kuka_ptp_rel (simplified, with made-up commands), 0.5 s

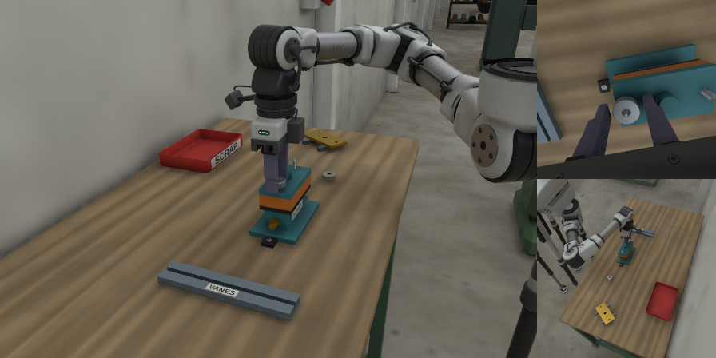R joints 61 100 -74 128 -72 96 -113, 597 33 988, 0 0 -100, 4 -100 0, 40. Torso joints 610. Base. Camera 347 662 1316, 35 -83 -43, -92 -38 -2

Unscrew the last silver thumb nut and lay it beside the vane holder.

PTP_REL {A1 2.06, A2 7.80, A3 -3.42, A4 0.16, A5 3.76, A6 -7.71, A7 56.30}
